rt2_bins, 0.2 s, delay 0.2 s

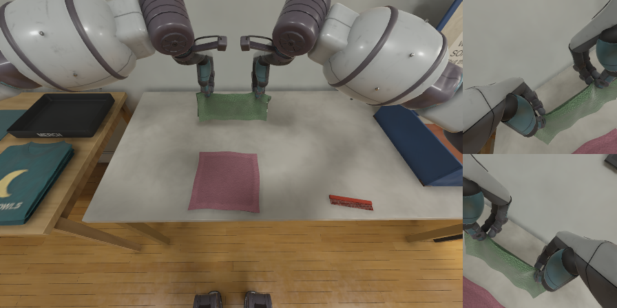R 686 -89 289, -1 4 -100, 100 6 -1, 1, tips 23 50 151, 30 71 154, 6 71 154. L 688 80 291, 0 -4 -100, -100 7 0, 2, tips 23 -50 151, 31 -73 154, 6 -73 154. Base. Head 0 54. Camera 192 1 624, 58 0 -81, 0 -100 0

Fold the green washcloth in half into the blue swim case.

0 128 128 128 128 128 128 255 128 128 128 128 128 128 128 128 128 128 128 128 128 128 128 255 128 128 128 128 128 128 128 128 128 128 116 128 128 128
